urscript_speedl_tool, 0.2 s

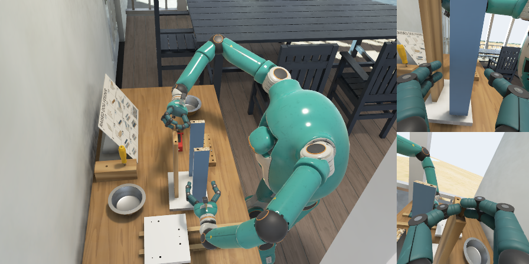R -59 902 986, -3 1 -100, -92 -39 3, 0, tips 0 -11 130, 12 4 128, -12 9 131. L 51 1092 849, -14 -3 99, 99 -3 14, 80, tips 0 49 145, 12 -48 147, -12 -47 146. Base. Camera 1283, 2 68 73, 100 -4 0

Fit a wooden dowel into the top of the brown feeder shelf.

speedl(in_tool([0.000, 0.000, 0.000, 0.00, 0.00, 0.00]), a=5) # right
rq_move(226) # right
set_thumb([0.000, -0.033, 0.000]) # right
set_index([0.000, 0.048, 0.007]) # right
set_middle([0.000, 0.037, -0.001]) # right
speedl(in_tool([0.000, 0.000, 0.000, 0.00, 0.00, 0.00]), a=5) # left
rq_move(93) # left
set_thumb([0.000, 0.000, 0.000]) # left
set_index([0.000, 0.000, 0.000]) # left
set_middle([0.000, 0.000, 0.000]) # left
set_base([0.000, 0.000, 0.00])
